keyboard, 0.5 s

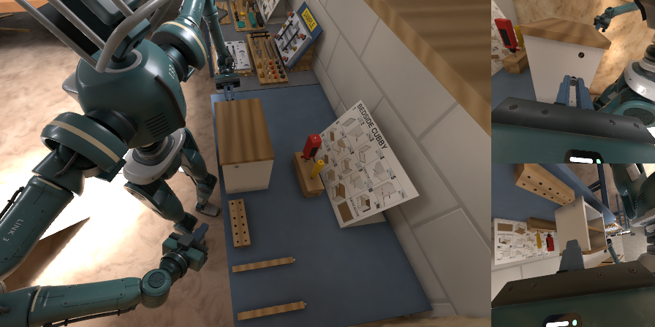R -118 675 196, 36 51 78, -92 6 38, 0. L -63 695 777, 14 19 -97, -99 7 -13, 12. Base. Camera 1712, 1 85 53, 100 -1 0

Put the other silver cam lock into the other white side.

L> a6 r17 s38 k9 l1 x12
